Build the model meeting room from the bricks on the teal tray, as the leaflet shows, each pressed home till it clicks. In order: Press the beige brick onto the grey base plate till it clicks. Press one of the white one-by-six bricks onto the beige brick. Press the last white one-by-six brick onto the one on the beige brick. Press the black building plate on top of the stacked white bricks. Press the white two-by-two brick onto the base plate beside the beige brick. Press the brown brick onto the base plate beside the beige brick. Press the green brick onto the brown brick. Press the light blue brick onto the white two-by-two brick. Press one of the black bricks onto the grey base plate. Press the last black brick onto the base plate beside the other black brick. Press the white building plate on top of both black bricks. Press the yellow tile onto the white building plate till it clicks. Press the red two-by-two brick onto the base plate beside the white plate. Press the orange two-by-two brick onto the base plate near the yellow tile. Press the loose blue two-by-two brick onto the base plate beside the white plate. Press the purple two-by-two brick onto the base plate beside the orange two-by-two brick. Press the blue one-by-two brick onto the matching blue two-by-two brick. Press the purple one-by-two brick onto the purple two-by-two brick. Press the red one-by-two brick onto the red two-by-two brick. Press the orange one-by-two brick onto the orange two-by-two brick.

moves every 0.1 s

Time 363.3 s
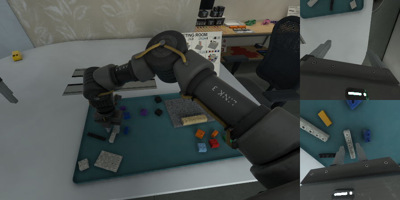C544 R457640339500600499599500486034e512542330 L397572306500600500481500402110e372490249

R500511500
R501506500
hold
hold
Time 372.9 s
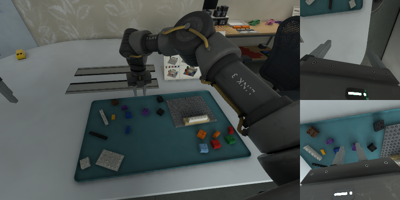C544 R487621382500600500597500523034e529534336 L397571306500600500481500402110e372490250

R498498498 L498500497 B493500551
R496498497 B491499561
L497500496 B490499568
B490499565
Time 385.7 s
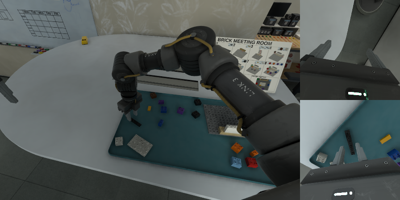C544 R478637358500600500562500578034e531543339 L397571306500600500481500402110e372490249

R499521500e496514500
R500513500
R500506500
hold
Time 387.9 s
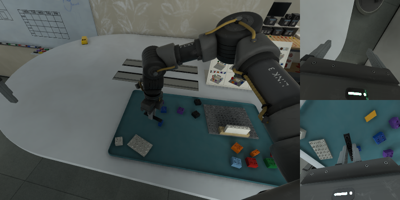C544 R505630353499600500551500586015e560535343 L397571306500600500481500402110e372490249

R557493490500493500500
R557493490499494499500e554489491
R558493490499494499500
R557493490500493499500
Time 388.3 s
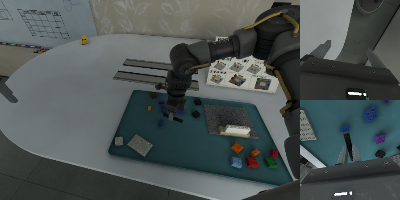C544 R528627349500600500543500590015e582531340 L397571306500600500481500402110e372490249

R557493490500493500500
R557492490500493500500
R557492490499493500500
R557492490499493499500e552498471
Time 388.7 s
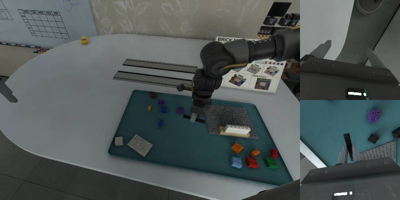C544 R551623345499600500534500594015e605530331 L397571306500600500481500402110e372490249

R558493490500493499500e551500467
R557493490500493499500e548503465
R557493490500493500500e548508461
R557493490500493500500e544511459
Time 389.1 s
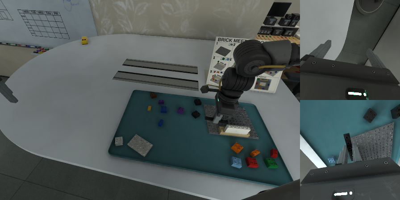C544 R574621341499600500524500597015e626532316 L397571306500600500481500402110e372490249

R556495491500494499500
R553501491500494499500
R545507492500495499500
R529514495500496499500
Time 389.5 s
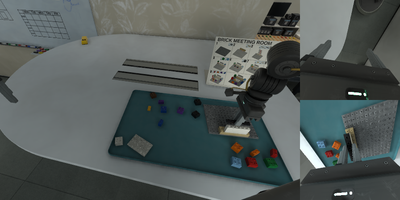C544 R594621337499600500516500599015e640539301 L397571306500600500481500402110e372490249

R513518499
R503516500
R499510501500499500500
R499504501
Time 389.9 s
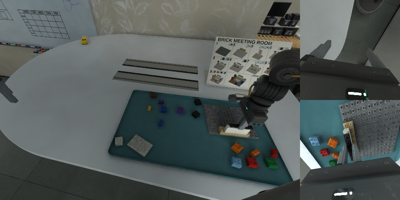C544 R598627337500600500513500599015e642542299 L397571306500600500481500402110e372490249

R500502500500500500500
hold
hold
hold
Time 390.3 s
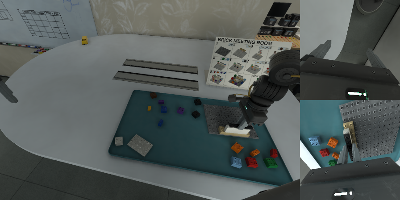C544 R598627337500600500513500599015e642542299 L397571306500600500481500402110e372490249

R499500500
R498499500
R496498500
R496499500
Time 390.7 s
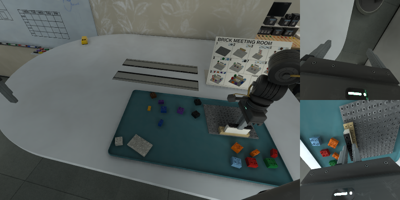C544 R597626337500600500513500599015e641542300 L397571306500600500481500402110e372490249

hold
R499501500
R500503500
R500505500
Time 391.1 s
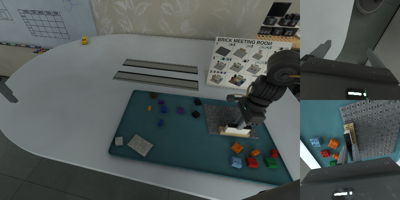C544 R597627337500600500514500599015e641542301 L397571306500600500481500402110e372490249

R500507500
R500510500
R500513500
R500513500
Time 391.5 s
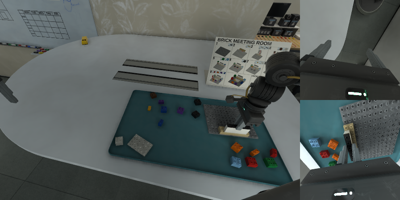C544 R597628338501600501513499599015e641542302 L397571306500600500481500402110e372490250

hold
hold
R501508499
R501504499
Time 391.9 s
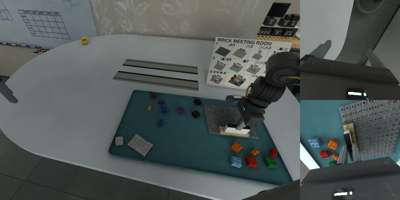C544 R597628338500600501513499599015e641542301 L397571306500600500481500402110e372490249

R501503499
hold
hold
R500502500
hold
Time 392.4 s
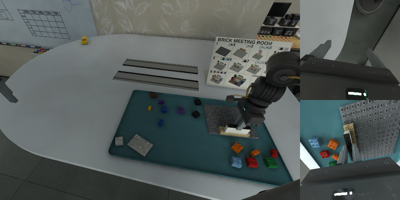C544 R597628337500600501513499599015e641542301 L397571306500600500481500402110e372490249

R500502500499500501511
hold
hold
R501501499500500500500
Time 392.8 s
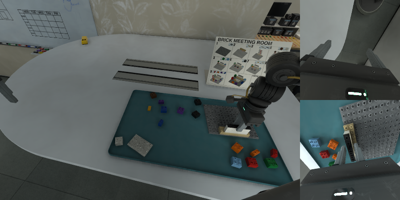C544 R597628337500600500513500599026e641542301 L397571306500600500481500402110e372490249

R500494499e500496499
R500484499e499490498
R492477500500499500524e498487501
R479477498500498500500
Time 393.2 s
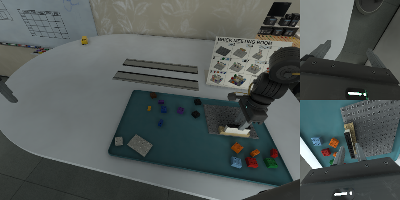C544 R596623337500600500513500599040e641539300 L397571306500600500481500402110e372490249

R463484498500497500500
R451494497500497500500
R444501497500497500500
R440504496500497500500e455482542
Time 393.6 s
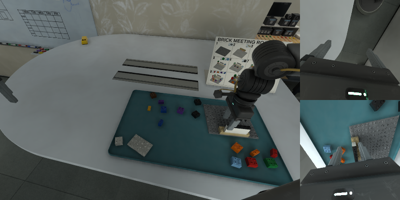C544 R578619336500600500509500600050e631533312 L397571306500600500481500402110e372490249

R440506496499496500500e450484542
R440506495499496501500e447488539
R441506495500496501500e446494536
R441506495500497501500e442495533
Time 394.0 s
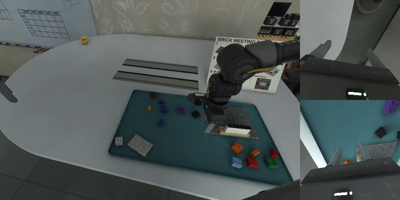C544 R555622334500600500504500600050e609527328 L397571306500600500481500402110e372490249

R441506496500497501500e440496528
R441505496500496501500
R441505496500496500500
R441505496500496500500
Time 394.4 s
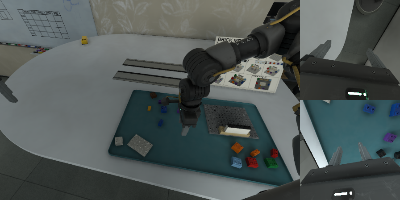C544 R531624332500600500499500600050e585526338 L397571306500600500481500402110e372490249

R442506495500496501500
R443506495500496501500
R442506496500497501500e441503503
R441506496501497500500
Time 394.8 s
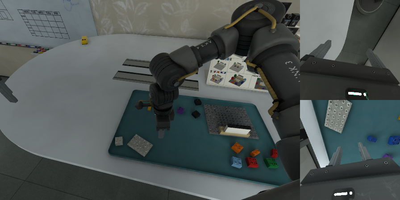C544 R507626331500600499494501600050e560528342 L397571306500600500481500402110e372490249

R441505496501496500500
R441505495500496501500
R442505496500496501500
R443506496500497501500
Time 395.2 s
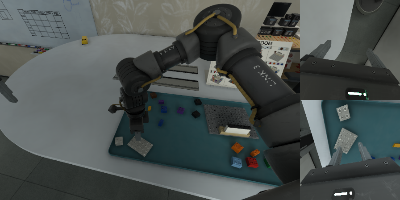C544 R484629329500600499489501599050e538531339 L397571306500600500481500402110e372490249

R449505496501497500500
R459504497501497501500
R472502498
R483501499500499501500
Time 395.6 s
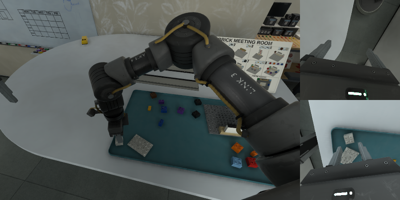C544 R467630328500600500485500599050e522534334 L397571306500600500481500402110e373490249

R492500499
hold
R500500500
hold
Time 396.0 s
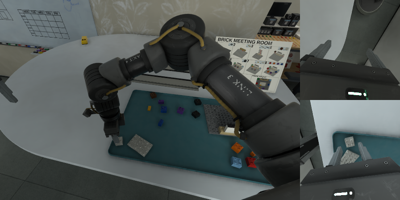C544 R464630328500600500485500599050e520534333 L397571306500600500481500402110e372490249

hold
R500509500
R501518499
R501524499
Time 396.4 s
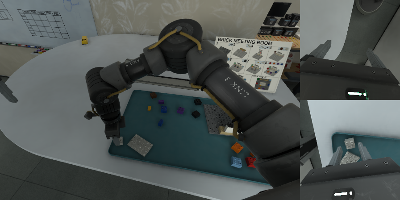C544 R465635327500600500485500599050e520537334 L397571306500600500481500402110e372490249

R501523500
R500517500
R500511500
R500505500
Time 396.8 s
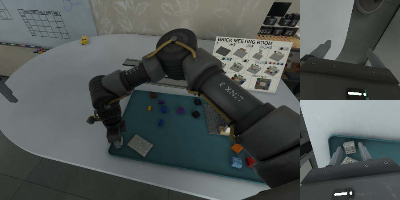C544 R465641327500600500485500599050e518542334 L397571306500600500481500402110e372490249

hold
hold
R500500500500500500460
R500500500500500500460
R500500500500500500460
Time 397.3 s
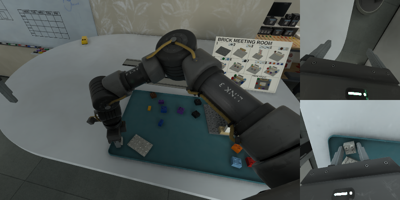C544 R464641327500600500485500599034e518543334 L397571306500600500481500402110e372490249

R501500500500500500466
hold
hold
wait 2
R500489500
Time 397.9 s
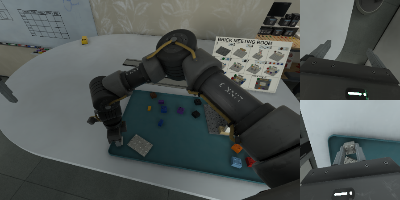C544 R465642328500600500485500599030e518543334 L397571306500600500481500402110e372490249

R503478500500501500500
R517473502500502500500e517476504
R534477504500503500500
R549485506500504500500
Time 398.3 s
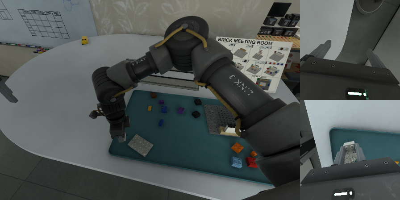C544 R471633328499600500487499599030e526535336 L397571306500600500481500402110e373490249

R557491507499504500500
R560496509499504499500
R560497509500504499500
R558498507500504499500
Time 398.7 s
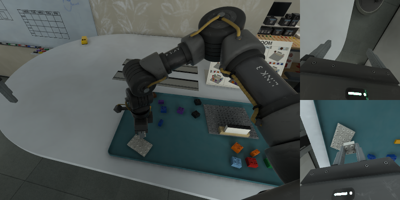C544 R494630331499600500493500600030e547532341 L397571306500600500481500402110e372490248

R558497507500504500500
R560497507499504500500e558494499
R561497508500505500500
R560498508500505499500
